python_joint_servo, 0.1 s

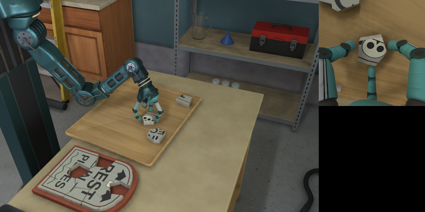R joints -24 26 105 -22 -96 -154, 517 154 35, 0 0 -100, -98 19 0, 72, tips 0 -45 153, 39 22 152, -38 22 152. Torso joints 597. Base. Camera 1062 -829 899, -36 72 -59, 90 44 -2
arm.servo_j([-0.425, 0.458, 1.827, -0.381, -1.673, -2.686])
arm.gripper.move(0.072)
arm.move_thumb(0.000, -0.045, 0.153)
arm.move_index(0.039, 0.022, 0.152)
arm.move_middle(-0.038, 0.022, 0.152)
torso.move(0.597)
base.move(0.000, 0.000, 0.000)

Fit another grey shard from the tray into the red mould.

arm.servo_j([-0.425, 0.454, 1.823, -0.381, -1.664, -2.682])
arm.gripper.move(0.073)
arm.move_thumb(0.000, -0.044, 0.153)
arm.move_index(0.038, 0.022, 0.152)
arm.move_middle(-0.039, 0.023, 0.152)
